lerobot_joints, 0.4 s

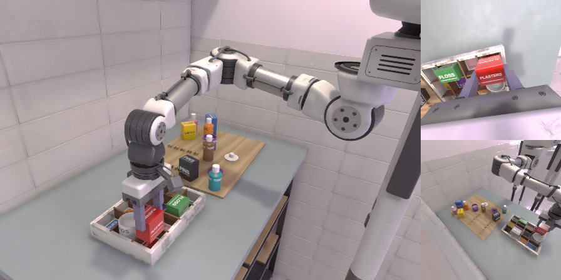R joints 4 99 -98 110 95 -79 -85, 543 359 103, 0 0 -100, -16 99 0, 52. Torso joints 660. Base. Camera 140 711 562, 52 -74 -44, -80 -60 6
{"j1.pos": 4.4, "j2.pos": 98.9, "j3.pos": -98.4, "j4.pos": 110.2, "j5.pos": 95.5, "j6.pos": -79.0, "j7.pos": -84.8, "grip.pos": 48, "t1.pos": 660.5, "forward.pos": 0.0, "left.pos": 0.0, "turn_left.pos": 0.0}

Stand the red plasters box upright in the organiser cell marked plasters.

{"j1.pos": 4.4, "j2.pos": 97.7, "j3.pos": -99.6, "j4.pos": 110.1, "j5.pos": 94.0, "j6.pos": -78.3, "j7.pos": -84.7, "grip.pos": 39, "t1.pos": 660.2, "forward.pos": -0.2, "left.pos": 0.2, "turn_left.pos": 0.0}
